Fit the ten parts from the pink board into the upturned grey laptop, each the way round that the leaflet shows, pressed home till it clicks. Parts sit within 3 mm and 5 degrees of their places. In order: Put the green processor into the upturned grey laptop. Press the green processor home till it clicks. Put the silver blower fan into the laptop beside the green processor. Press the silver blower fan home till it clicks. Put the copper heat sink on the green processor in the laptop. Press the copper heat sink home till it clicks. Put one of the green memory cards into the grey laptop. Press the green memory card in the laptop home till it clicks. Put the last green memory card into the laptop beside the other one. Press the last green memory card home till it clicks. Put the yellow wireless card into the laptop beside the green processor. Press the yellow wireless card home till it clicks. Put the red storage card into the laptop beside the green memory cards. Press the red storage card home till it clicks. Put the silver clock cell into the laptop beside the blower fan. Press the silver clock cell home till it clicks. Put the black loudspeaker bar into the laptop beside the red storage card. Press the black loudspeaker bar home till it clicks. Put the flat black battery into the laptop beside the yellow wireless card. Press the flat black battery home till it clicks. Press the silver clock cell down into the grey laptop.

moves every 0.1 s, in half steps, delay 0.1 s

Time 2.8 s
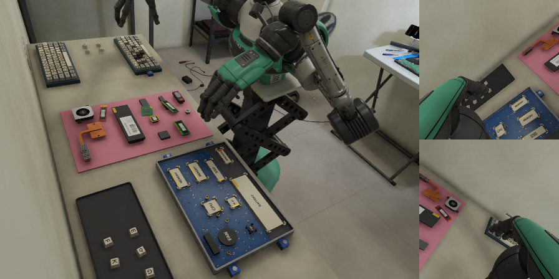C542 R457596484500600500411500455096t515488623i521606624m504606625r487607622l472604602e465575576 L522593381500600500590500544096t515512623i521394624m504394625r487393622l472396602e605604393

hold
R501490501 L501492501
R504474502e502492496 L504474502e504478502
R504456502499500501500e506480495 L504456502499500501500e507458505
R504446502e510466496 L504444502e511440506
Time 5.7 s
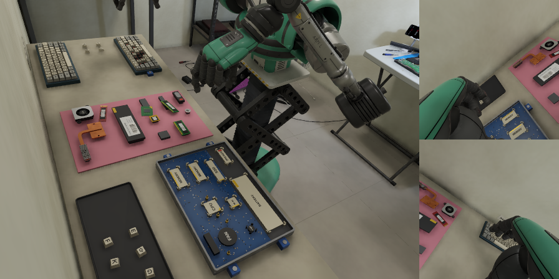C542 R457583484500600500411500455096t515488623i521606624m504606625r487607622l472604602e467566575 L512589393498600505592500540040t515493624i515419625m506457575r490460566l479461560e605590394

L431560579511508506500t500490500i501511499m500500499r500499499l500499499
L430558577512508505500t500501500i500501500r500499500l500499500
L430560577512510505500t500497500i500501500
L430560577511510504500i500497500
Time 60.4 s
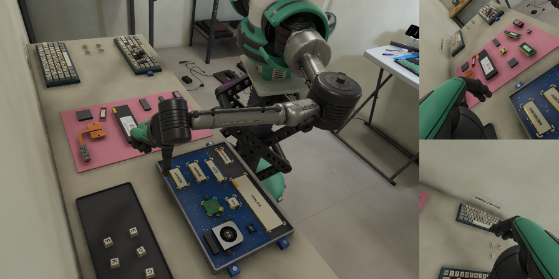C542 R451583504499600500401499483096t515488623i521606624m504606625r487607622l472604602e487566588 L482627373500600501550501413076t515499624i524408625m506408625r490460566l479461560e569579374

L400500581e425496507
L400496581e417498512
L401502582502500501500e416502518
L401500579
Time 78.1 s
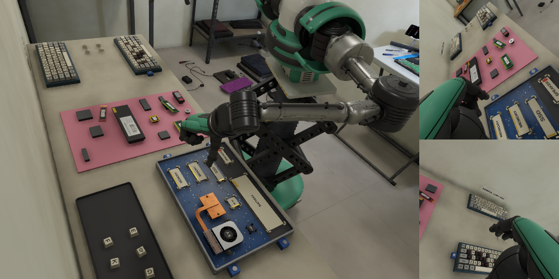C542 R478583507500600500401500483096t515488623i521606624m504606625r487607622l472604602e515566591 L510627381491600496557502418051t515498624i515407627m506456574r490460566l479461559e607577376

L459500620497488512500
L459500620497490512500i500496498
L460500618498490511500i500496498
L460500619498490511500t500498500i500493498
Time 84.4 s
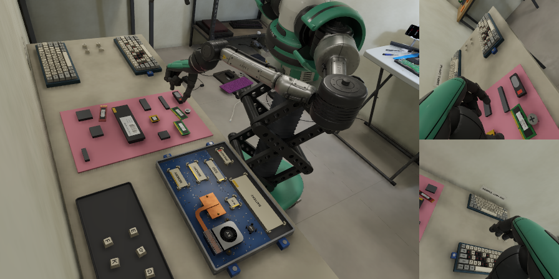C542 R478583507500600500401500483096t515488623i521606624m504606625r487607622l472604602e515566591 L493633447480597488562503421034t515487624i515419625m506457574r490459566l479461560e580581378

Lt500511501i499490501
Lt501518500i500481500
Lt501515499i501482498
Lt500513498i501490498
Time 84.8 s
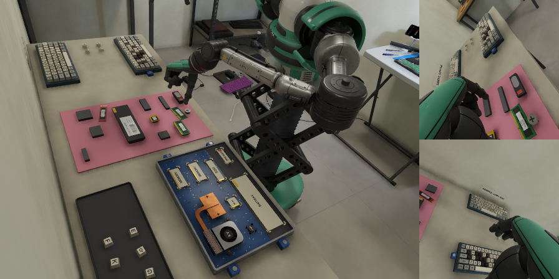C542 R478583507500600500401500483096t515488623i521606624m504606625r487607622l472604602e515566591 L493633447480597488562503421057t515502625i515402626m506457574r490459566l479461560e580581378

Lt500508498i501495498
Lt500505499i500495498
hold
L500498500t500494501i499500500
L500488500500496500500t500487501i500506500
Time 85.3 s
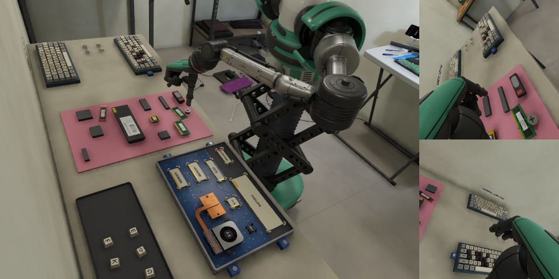C542 R478583507500600500401500483096t515488623i521606624m504606625r487607622l472604602e515566591 L493633447480597488562503421069t515512623i515399625m506457574r490459566l479461560e580581378

L500478500501488498500t500487501i500510500
L499480502502472497500t500490497i500510496
L497490505505454496500t500490491i500510489
L497496505506440494500t501487483i501512483
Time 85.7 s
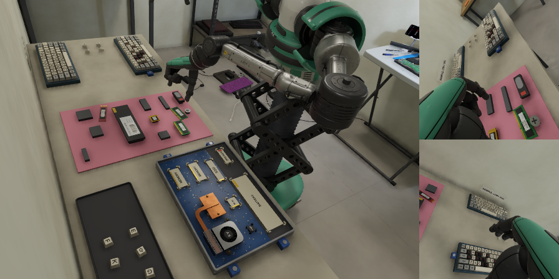C542 R478583507500600500401500483096t515488623i521606624m504606625r487607622l472604602e515566591 L493630447483598487569503428049t515497624i515410625m506457574r490459566l479461560e579581378

L497498505509432494500i501511487
L495498504509430494500t500490491i501509493e462498512
L496500502509430496500t499498499i499500501l500500499
L496500502509430496500t499501500i500501500
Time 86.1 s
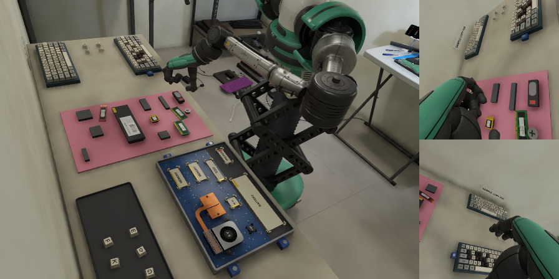C542 R478583507500600500401500483096t515488623i521606624m504606625r487607622l472604602e515566591 L493630448493599487594502466028t516483607i516425608m506457574r490459566l479461560e573581380

L498500503511428497500t500497499i500502499
L498498503510428499500t501498499i501504498
L499500502512430500500t500499499i500502499e454502525
L499508502511432502500t500500499
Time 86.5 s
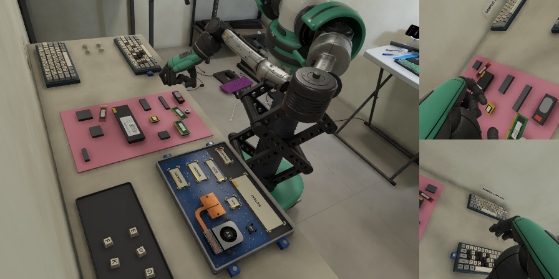C542 R478583507500600500401500483096t515488623i521606624m504606625r487607622l472604602e515566591 L492630448500600494597501522023t516480607i517428607m506457574r490459566l479461559e562583385

L501520503508438503500t500497499i500503499m500500499r500500499
L501544503506452501500t501498500i500499500m500500501r500501500l500500501
L499562502504470500500t500499500i500501500m500500499l501500500
L500564500502486501500i500498501m500500501r500500501e489522510
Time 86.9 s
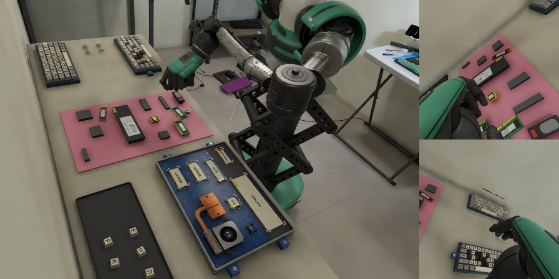C542 R478583507500600500401500483096t515488623i521606624m504606625r487607622l472604602e515566591 L492634449500600499583500556021t516479606i517429607m506457574r490460566l478461559e556585389

L502550501
L502528501500498500500
hold
L500502500
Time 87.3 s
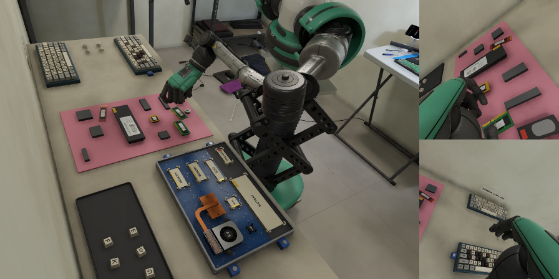C542 R478583507500600500401500483096t515488623i521606624m504606625r487607622l472604602e515566591 L492645449500600500579500562022t516479606i517427608m506457575r490460566l479461559e555589391

L500500500
hold
L504512500500502500500
L509530501
L509542501
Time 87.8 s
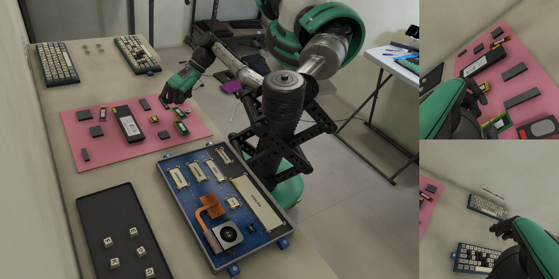C542 R478583507500600500401500483096t515488623i521606624m504606625r487607622l472604602e515566591 L492646449500600500579500561022t516479606i517427608m506457575r490460566l479461559e555590391

L506542501
L504534500
L503526499
L500516500
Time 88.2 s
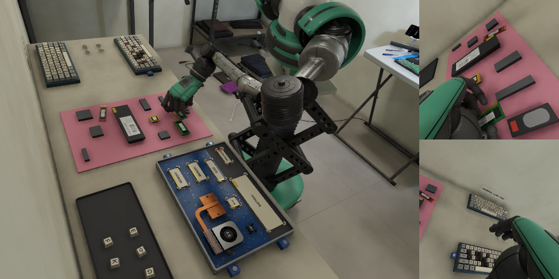C542 R478583507500600500401500483096t515488623i521606624m504606625r487607622l472604602e515566591 L494654449500600500579500561022t516479606i517427608m506457575r490460566l479461559e555593391

hold
hold
L502502501501502498500t501499501i500501501
Lt501493500i500507501
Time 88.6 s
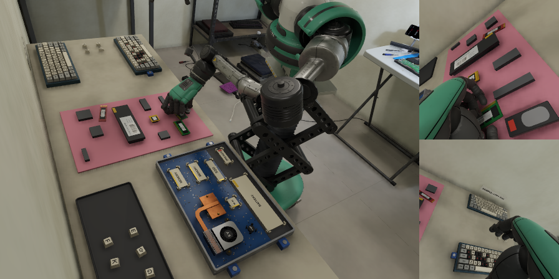C542 R478583507499600500401499483096t515488623i521606624m504606625r487607622l472604602e515566591 L494656449500600500579500561022t516479606i517428607m506457575r490460566l479461559e556594391

Lt501492501i500506501
Lt500498499i500502499m500500499r500500499
Lt500498499i501503499m500500497r500500497l500500498
Lt500497498i501505498
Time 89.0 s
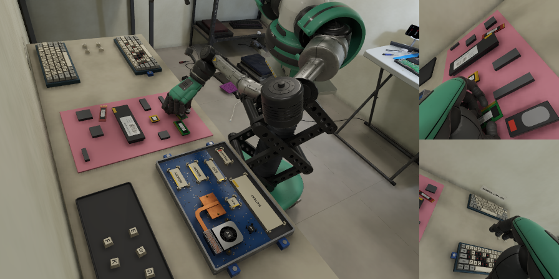C542 R478583507500600500401500483096t515488623i521606624m504606625r487607622l472604602e515566591 L494656449500600500580500561014t517473606i517431607m506457574r490460566l479461559e556594391

L502502501m500500497r500500497l500500497
Lt500496499i500506499m500500497r500500497
Lt501495499i501506499m500500497r500500497l501500498
L500500500m500500497r500500497l501499498
L497496498m500500497r500500497l500499498
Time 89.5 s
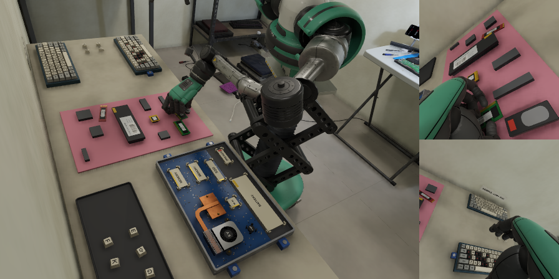C542 R478583507500600500401500483096t515488623i521606624m504606625r487607622l472604602e515566591 L494656449500600500580500561014t517473606i517432607m506456569r490460561l479460556e556594391

L495492497m500500497l500500498
L495486497t500494498i501506498m500500497r500499497l500500498
L497478498
L498472499t501493497m500499498l500499498e499482497
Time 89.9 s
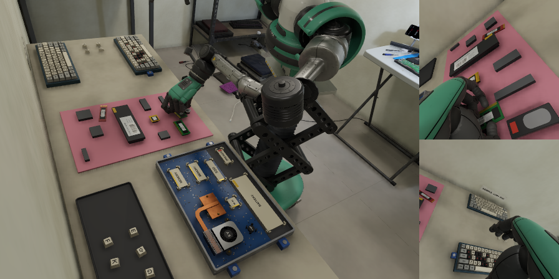C542 R478583507500600500401500483096t515488623i521606624m504606625r487607622l472604602e515566591 L493654448501600500580499560014t517474607i518433607m506456565r491460558l479460552e556593391

L500470500m500499498r499499499
L500468500
L502480501
L500490500r500498499l500499500
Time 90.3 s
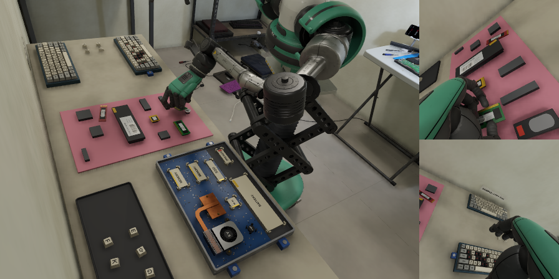C542 R478583507500600500401500483096t515488623i521606624m504606625r487607622l472604602e515566591 L493649448500600500580500560014t518473607i518433607m506455563r490459556l478459551e556590390

hold
hold
L500478500
L501456498
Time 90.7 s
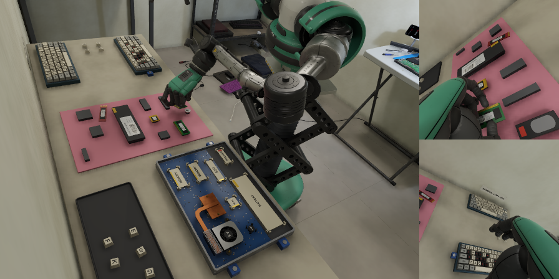C542 R478583507500600500401500483096t515488623i521606624m504606625r487607622l472604602e515566591 L493647448501600500580499561014t518473606i518433607m506455563r490457556l478458551e556590390

L501426494
L503410480502500501500
L503418445506502506500e557462460
L506444407509502508500e596468447
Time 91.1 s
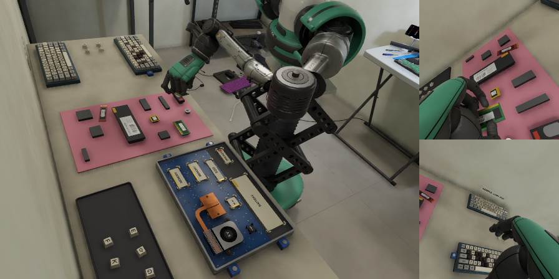C542 R478583507500600500401500483096t515488623i521606624m504606625r487607622l472604602e515566591 L493630444498600502580500560014t518473606i518433607m506455563r490457556l478458551e561584386

L509472383511504509500
L509490376511504509500
L509500376510504511500
L507500375510504511500
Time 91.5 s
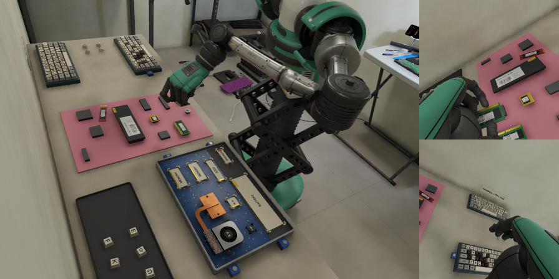C542 R478583506500600500401500483096t515488623i521606624m504606625r487607622l472604602e515566591 L495627419492599510582501558014t518473606i518433607m506455563r490457556l478458551e587580377

L508500376511504509500
L510500374513504510500
L508502376512504512500
L507506378510504511500
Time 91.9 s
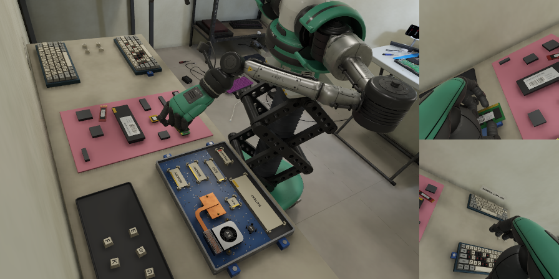C542 R478583507500600500401500483096t515488623i521606624m504606625r487607622l472604602e515566591 L496627397486597518583502556014t518473606i518433607m506455563r490457556l478458551e603578376

L508526397509502508500
L506548419507502507500
L504566451504502505500
L502572478
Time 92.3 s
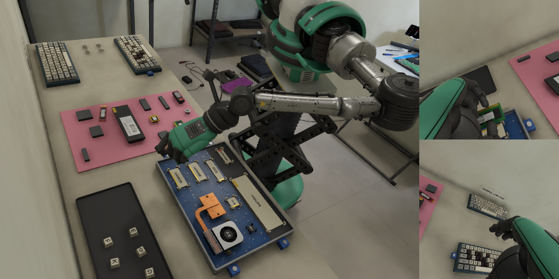C542 R478583507500600500401500483096t515488623i521606624m504606625r487607622l472604602e515566591 L497635376481595524584503554014t518473606i518433607m506455563r490457556l478458551e611577377

L500564496502500501500
L500550500
L502528501
hold
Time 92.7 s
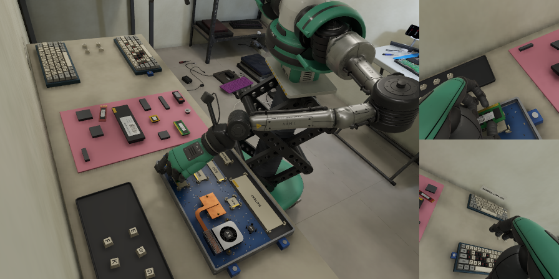C542 R478583507500600500401500483096t515488623i521606624m504606625r487607622l472604602e515566591 L497646376480595525584503554014t518473606i518433607m506455563r490457556l478458551e609578377

hold
hold
hold
L503506502497500501500
L508514503
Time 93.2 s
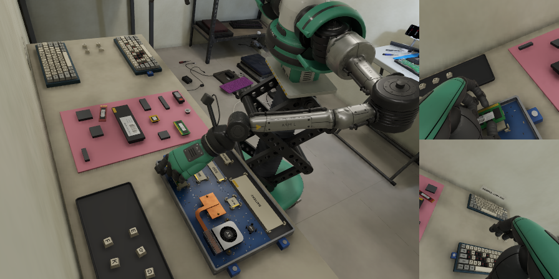C542 R478583507500600500401500483096t515488623i521606624m504606625r487607622l472604602e515566591 L497646376480595524584504554014t518473606i518433607m506455563r490457556l478458551e609578377

L509518501497498501500
L507516500497498501500
L503514499
L500512500
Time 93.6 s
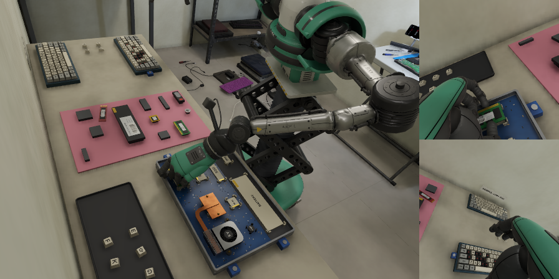C542 R478583507500600500401500483096t515488623i521606624m504606625r487607622l472604602e515566591 L499650376480595523584505555014t518473606i518433607m506455563r490457556l478458551e609578377

hold
hold
hold
L500500500501506498500
L500498500501508498500
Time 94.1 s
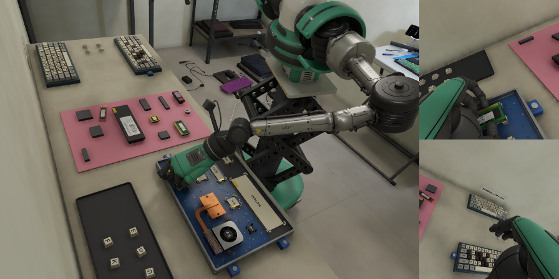C542 R478583507499600500401499483096t515488623i521606624m504606625r487607622l472604602e515566591 L499650376479595523584505555014t518473606i518433607m506455563r490457556l478458551e609578377

L498502499501506498500
L500506500500504500500
L500506500
hold
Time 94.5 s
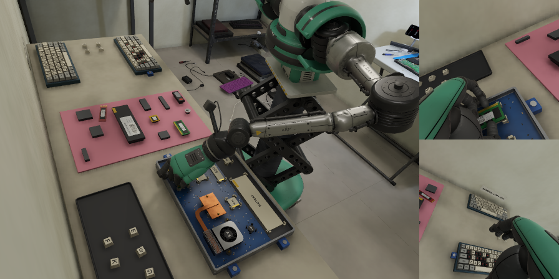C542 R479583507499600500401499483096t515488623i521606624m504606625r487607622l472604602e515566591 L499651376481595524586504551014t518473606i518433607m506455563r490457556l478458551e609578377

hold
Lt500497500i500503499
Lt500500501i500501500
Lt500501500i500499500
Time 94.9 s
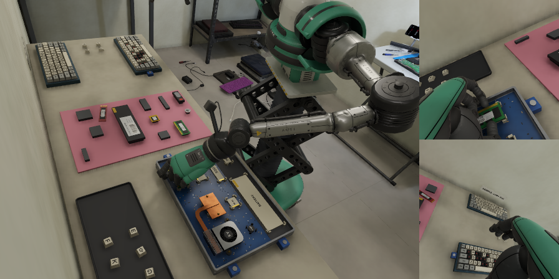C542 R478583507499600500401499483096t515488623i521606624m504606625r487607622l472604602e515566591 L499651376481595524586504550015t518473606i518433607m506455563r490457556l478458551e609578377

Lt500502499i500498500
Li500497500
Lt500502500
L500496500
L500492500
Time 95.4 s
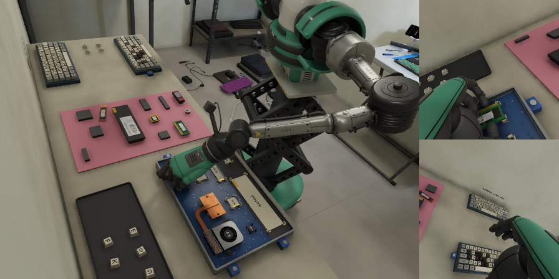C542 R478583507500600500401500483096t515488623i521606624m504606625r487607622l472604602e515566591 L499651376481595524586504550018t518476605i518431607m506455563r490457556l478458551e608578377

L500490500m500500502r500501501l500501501
L500490500t499500500i499500500m500501506r500501502l500500503
L501492498495500497500t499495501i500505501m500501511r500503510l501503508
L504496498486500489500t500490501i501510501r500502509
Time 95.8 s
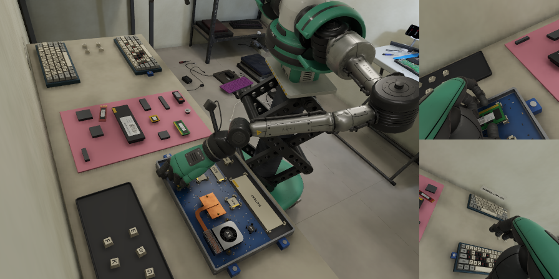C542 R478583507500600500401500483096t515488623i521606624m504606625r487607622l472604602e515566591 L499650376481595524586504551018t518476606i517430607m506456567r490458558l478459553e609578377

L507498497480500483500t499498500i500502499m500500504
L506498494477500484500t500502500i500501500m500500501
L507496493477500484500t500501500i500503500l500500501
L507498493476500483500t500498500
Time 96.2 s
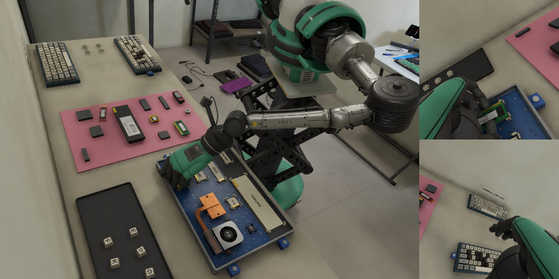C542 R478583507500600500401500483096t515488623i521606624m504606625r487607622l472604602e515566591 L500649375491599512586502550011t517472606i518435607m506457574r490460566l479461559e607578377

L506498494481500486500t500496500
Lt500495500
Lt500499499i500502499l500500499
Lt500500499i500501500l501500500
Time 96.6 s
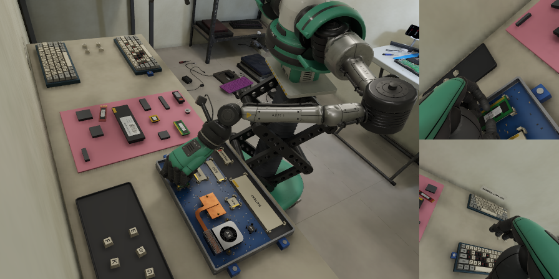C542 R478583507500600500401500483096t515488623i521606624m504606625r487607622l472604602e515566591 L502649373500600500587500550006t517468607i518439608m506457574r490460566l479461560e605579376

Lt500497500i500502500
Li500502500
Lt501500500
Lt501498498i501504498m500500499r500500498l500500498
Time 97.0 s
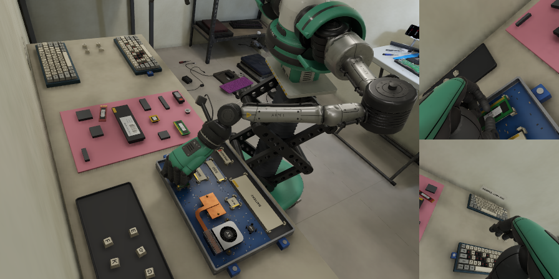C542 R478583507500600500401500483096t515488623i521606624m504606625r487607622l472604602e515566591 L502649373500600500587500550002t517465606i518441608m506457574r490460566l479461560e605579376

Lt500501500i500501500m500500501r500500501l499500500
Lt499499499i500502499m500499500r500499500l500500499
L502502501t499500501i499499501m500500501r500500501l500500501
L502506501t500499501i500499501
L500508500
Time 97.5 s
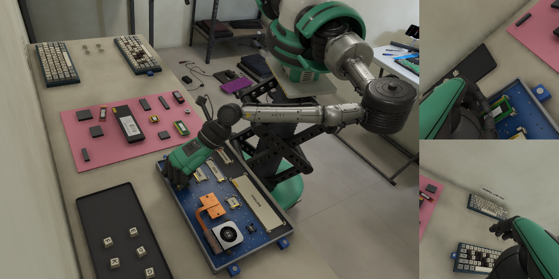C542 R478583507500600500401500483096t515488623i521606624m504606625r487607622l472604602e515566591 L502650373500600500587500550000t517465606i518443608m506457574r490460566l479461559e605579376

L500508500
L499508502
hold
Li499499501
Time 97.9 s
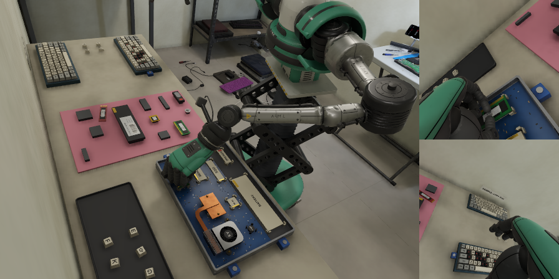C542 R479583507499600500401499483096t515488623i521606624m504606625r487607622l472604602e515566591 L502650373499600499586501550000t518464606i519443607m506457574r490460566l478461560e605579376

L502508501i499498501
hold
L502510501
L500516500t500500501i499498502
L500520500
L502526501
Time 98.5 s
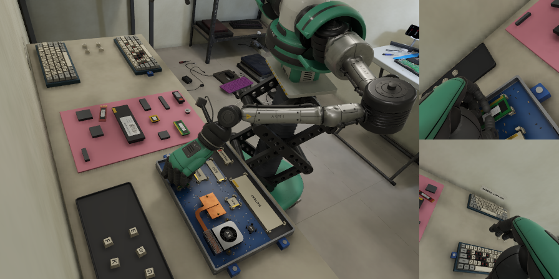C542 R479583507499600500401499483096t515488623i521606624m504606625r487607622l472604602e515566591 L502651373499600499586501550000t517464606i519443607m506457574r490460566l478461560e605579376

L500526500i499497503
Lt500501501i499498502
L500518500i499497503
L502502501i499497502
L502494501t500502502
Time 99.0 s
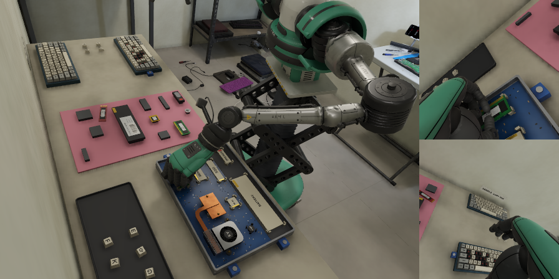C542 R479583507499600500401499483096t515488623i521606624m504606625r487607622l472604602e515566591 L502651373498600499586502550000t517464605i519443606m506457574r490460566l478461560e604579376

hold
Li499497501
Lt500501500i500498500
Li500499500
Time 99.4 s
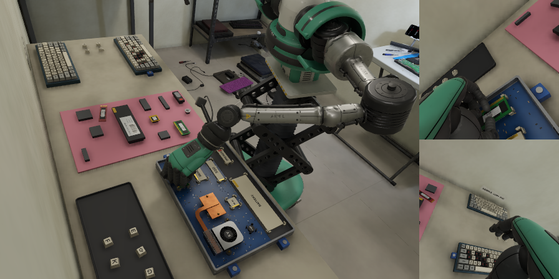C542 R478583507500600500401500483096t515488623i521606624m504606625r487607622l472604602e515566591 L502650373500600500587500550003t517466607i518440608m506457574r490460566l478461560e605579376

L500490500
L500472500
L499444502
L499418506
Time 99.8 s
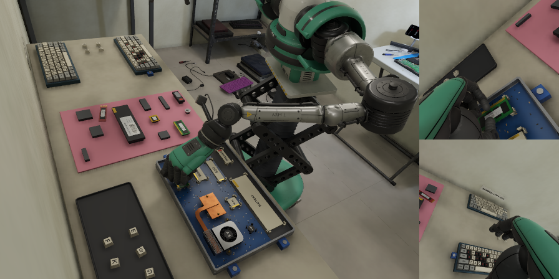C542 R478583506500600500401500483096t515488623i521606624m504606625r487607622l472604602e515566591 L502648373500600500587500550004t517467606i518439608m506457574r490460566l478461560e605579376

L498408529t500506501i499495500
L497422566t499511501i498489500
L496448598t500511501
L494476616
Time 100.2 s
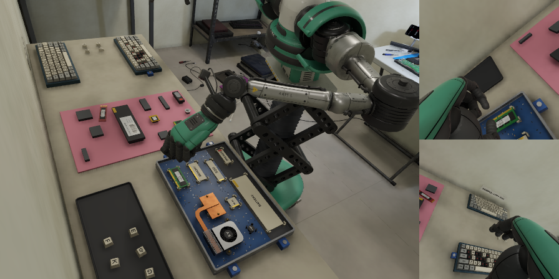C542 R478583507499600500401499483096t515488623i521606624m504606625r487607622l472604602e515566591 L501631379499600500587501550012t517472607i517434608m506457574r490460566l478461560e607577376

L493494622t500502499i500498500
L493500625
L493506622
L494518616e424520505
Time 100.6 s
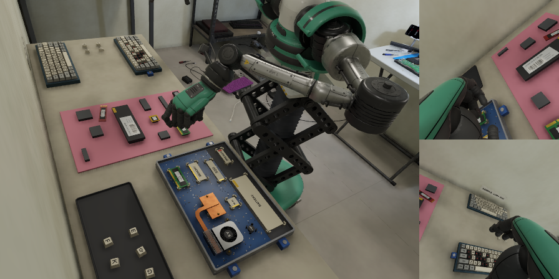C542 R478583507500600500401500483096t515488623i521606624m504606625r487607622l472604602e515566591 L500628404500600499587501550021t517478607i517428608m506457574r490460566l478461560e597580376

L496538594503500499500
L498558560
L502566532
L500556512
